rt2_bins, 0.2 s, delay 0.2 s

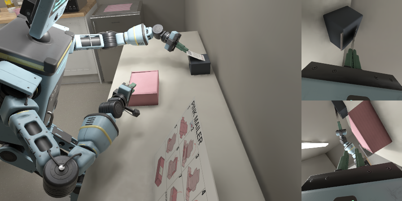R 455 -24 967, 38 92 -13, -37 2 -93, 20. L 760 335 965, 69 -61 -38, 47 -3 88, 0. Base. Camera 542 -958 1537, -1 82 -57, 99 -5 -9

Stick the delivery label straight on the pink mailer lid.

0 128 128 128 128 128 128 207 132 128 141 128 128 128 255 128 128 128
